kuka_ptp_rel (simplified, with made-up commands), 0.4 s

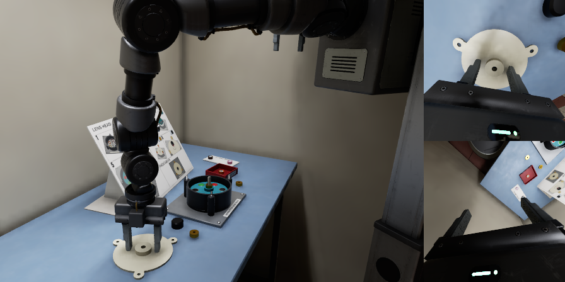R joints 147 -4 -133 104 -30 45 -159, 456 -22 488, 0 0 -100, 0 100 0, 110. L joints 58 86 -130 92 -18 -4 -118, 170 643 20, 0 0 -100, -53 -85 0, 58. Torso joints 926. Base. Camera -455 808 479, 84 -47 -29, -48 -88 2

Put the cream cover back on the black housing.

R: PTP_REL {A1 0.08, A2 0.07, A3 0.06, A4 0.16, A5 0.00, A6 -0.06, A7 0.07}
L: PTP_REL {A1 -0.03, A2 0.07, A3 0.07, A4 0.15, A5 -0.01, A6 -0.08, A7 0.03}
L: GRIP(0.3)
